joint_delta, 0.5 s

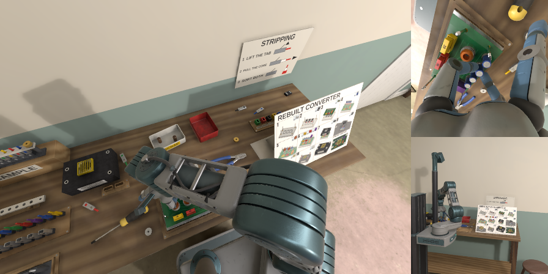R joints -53 -83 24 102 5 58 51, -93 407 78, 8 -2 -100, 17 99 0, 12, tips 0 -16 156, 117 0 144, 0 15 156, -117 0 144. Torso joints 579. Base. Head 70 58. Camera -36 228 696, 18 50 -85, 94 -34 0

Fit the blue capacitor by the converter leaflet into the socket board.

R501501506505498488509488t500509496i501500500m500485492r499500500 B500500500 E500500
